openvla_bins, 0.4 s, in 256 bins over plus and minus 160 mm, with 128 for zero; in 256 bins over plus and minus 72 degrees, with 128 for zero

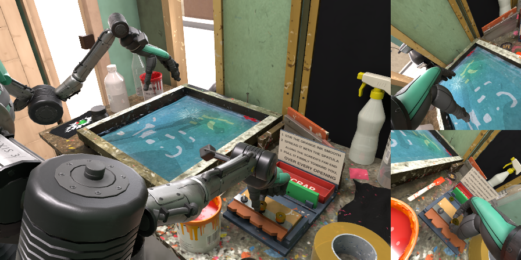R 150 168 708, 5 86 51, 51 -47 73, 5, tips 16 33 124, 15 61 125, 7 45 63, -10 42 56, -22 42 51. L -107 -155 989, 7 86 51, -81 35 -48, 96, tips 15 12 123, 21 -106 124, 4 -106 125, -13 -107 122, -28 -104 102. Base. Camera 597, -7 -86 -51

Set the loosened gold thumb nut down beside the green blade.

128 127 128 126 91 105 0 128 128 128 128 128 128 128 128 128 128 128 128 128 128 128 128 128 128 128 128 128 255 128 128 128 128 128 128 128 128 128 128 128 128 128 128 128 128 128 128
